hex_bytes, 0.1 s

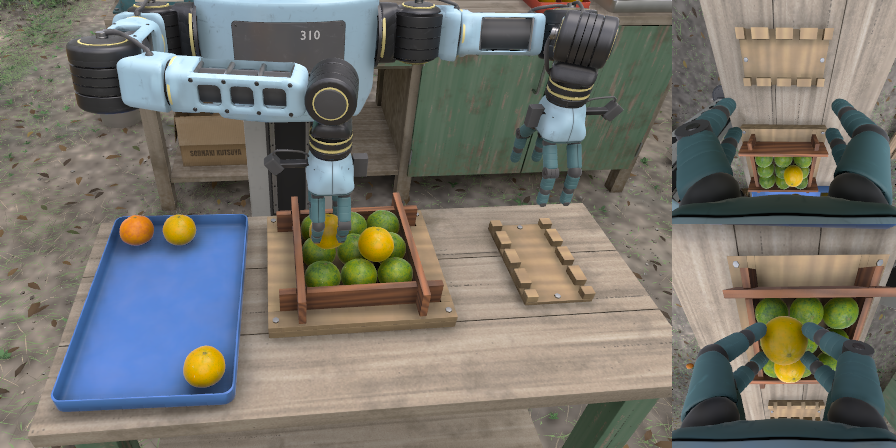R 3 541 637, -1 100 0, -10 0 99, 35, tips 19 -25 130, 19 26 131, -19 27 131, -19 -26 130. L 340 492 711, 0 100 0, 10 0 -99, 100, tips 19 58 131, 19 -58 131, -19 -58 131, -19 58 131. Base. Camera 692, 2 65 76, 100 -3 0

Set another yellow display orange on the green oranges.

7EB809875800800800D138008008008008008008008008008008008008008008008008008001C8800800800800800800800800800800800800800800800
